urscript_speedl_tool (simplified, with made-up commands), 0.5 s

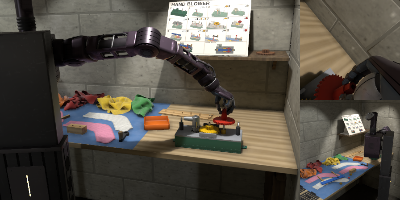R 292 426 1195, 2 100 -1, 99 -2 -10, 13, tips 12 24 104, 20 49 105, 6 51 105, -8 36 47, -18 35 42. Base. Camera 579, -1 29 96, 100 4 0

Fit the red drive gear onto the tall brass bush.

speedl(in_tool([0.000, 0.000, 0.065, 0.00, 0.00, -0.02]), a=5)
rq_move(254)
set_thumb([0.003, 0.001, 0.002])
set_index([0.000, 0.000, 0.000])
set_middle([0.000, 0.000, 0.000])
set_ring([0.000, 0.000, 0.000])
set_little([0.000, 0.000, 0.000])
set_base([0.000, 0.000, 0.000])
